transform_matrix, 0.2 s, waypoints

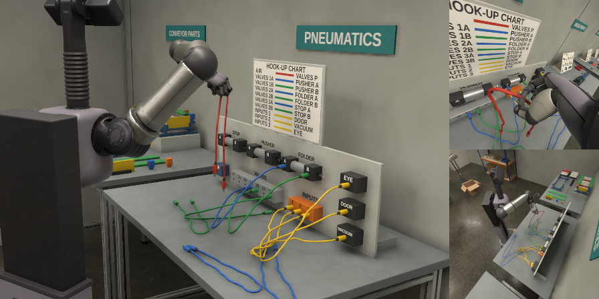R 460 -227 1272, 50 1 -87, 2 -100 0, 0, tips 15 31 90, 16 44 92, 6 38 52, -9 36 47. Base. Camera -983 -1077 1488, 84 49 -23, 51 -86 1
matrix: 0.865 0.024 0.501 0.460 0.019 -1.000 0.014 -0.227 0.501 -0.002 -0.865 1.272; gripper: 0.000; thumb: 0.015 0.031 0.090; index: 0.016 0.044 0.092; middle: 0.006 0.038 0.052; ring: -0.009 0.036 0.047
base: 0.000 0.000 0.000

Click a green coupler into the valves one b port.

matrix: 0.865 0.024 0.501 0.460 0.019 -1.000 0.014 -0.227 0.501 -0.002 -0.866 1.272; gripper: 0.001; thumb: 0.019 0.054 0.073; index: 0.022 0.021 0.072; middle: 0.006 0.037 0.053
